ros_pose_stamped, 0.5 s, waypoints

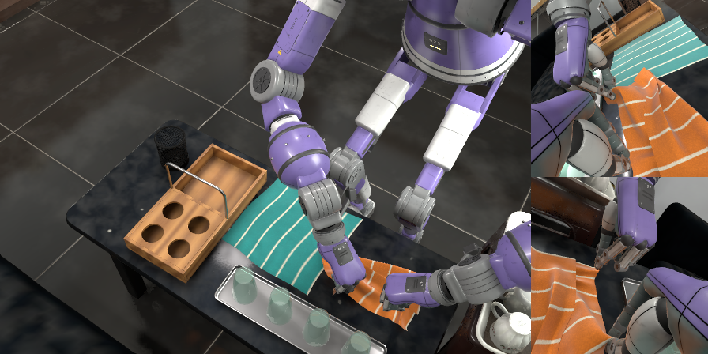R 470 90 496, 0 0 -100, 38 93 0, 0, tips 14 31 124, 18 45 123, 7 45 63, -10 43 56. L 441 201 495, 0 0 -100, -37 93 0, 0, tips 13 -39 124, 18 -49 125, 6 -44 72, -10 -41 64. Base. Camera 958 252 1485, -49 -38 -79, -61 79 0
right_pose: {position: {x: 0.4695, y: 0.0902, z: 0.4957}, orientation: {x: 0.192, y: 0.981, z: 0.000, w: 0.000}}
right_gripper: {position: 0.0000}
right_thumb: {thumb_x: 0.0139, thumb_y: 0.0308, thumb_z: 0.1242}
right_index: {index_x: 0.0177, index_y: 0.0446, index_z: 0.1234}
right_middle: {middle_x: 0.0065, middle_y: 0.0448, middle_z: 0.0629}
right_ring: {ring_x: -0.0101, ring_y: 0.0431, ring_z: 0.0559}
left_pose: {position: {x: 0.4406, y: 0.2007, z: 0.4955}, orientation: {x: -0.190, y: 0.982, z: 0.001, w: 0.001}}
left_gripper: {position: 0.0000}
left_thumb: {thumb_x: 0.0130, thumb_y: -0.0387, thumb_z: 0.1244}
left_index: {index_x: 0.0180, index_y: -0.0493, index_z: 0.1250}
left_middle: {middle_x: 0.0063, middle_y: -0.0436, middle_z: 0.0718}
left_ring: {ring_x: -0.0100, ring_y: -0.0407, ring_z: 0.0639}
base: {forward: 0.0000, left: 0.0000, turn_left: 0.000}

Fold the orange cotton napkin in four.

right_pose: {position: {x: 0.4687, y: 0.0906, z: 0.4898}, orientation: {x: 0.191, y: 0.981, z: 0.036, w: 0.008}}
right_thumb: {thumb_x: 0.0165, thumb_y: 0.0478, thumb_z: 0.1192}
right_index: {index_x: 0.0197, index_y: 0.0316, index_z: 0.1174}
right_middle: {middle_x: 0.0065, middle_y: 0.0445, middle_z: 0.0635}
right_ring: {ring_x: -0.0101, ring_y: 0.0424, ring_z: 0.0565}
left_pose: {position: {x: 0.4405, y: 0.2029, z: 0.4942}, orientation: {x: -0.166, y: 0.986, z: 0.001, w: 0.001}}
left_gripper: {position: 0.0250}
left_thumb: {thumb_x: 0.0141, thumb_y: -0.0161, thumb_z: 0.1242}
left_index: {index_x: 0.0160, index_y: -0.0769, index_z: 0.1268}
left_middle: {middle_x: 0.0063, middle_y: -0.0436, middle_z: 0.0737}
left_ring: {ring_x: -0.0100, ring_y: -0.0403, ring_z: 0.0655}
base: {forward: 0.0000, left: -0.0001, turn_left: 0.000}
